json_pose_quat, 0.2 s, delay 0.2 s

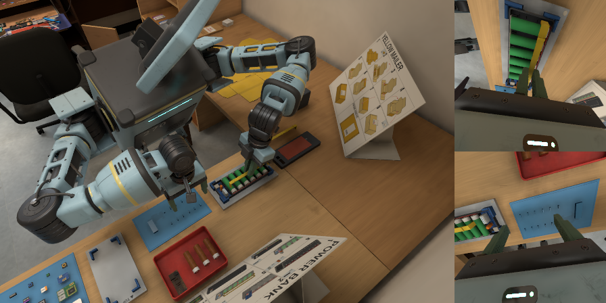R 436 -120 85, 0 0 -100, -9 -100 0, 92. L 471 88 75, -3 -24 -97, 100 -9 -1, 9. Base. Camera 852 -282 802, -51 39 -77, 64 77 -4
{"right": {"position": [0.436, -0.120, 0.085], "rotation": [0.002, -0.999, 0.043, 0.000], "gripper": 0.092}, "left": {"position": [0.471, 0.088, 0.075], "rotation": [0.078, 0.731, 0.672, -0.093], "gripper": 0.009}, "base": [0.000, 0.000, 0.000]}

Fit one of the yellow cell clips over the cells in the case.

{"right": {"position": [0.436, -0.119, 0.085]}, "left": {"position": [0.469, 0.083, 0.069], "rotation": [0.079, 0.731, 0.671, -0.094], "gripper": 0.007}}
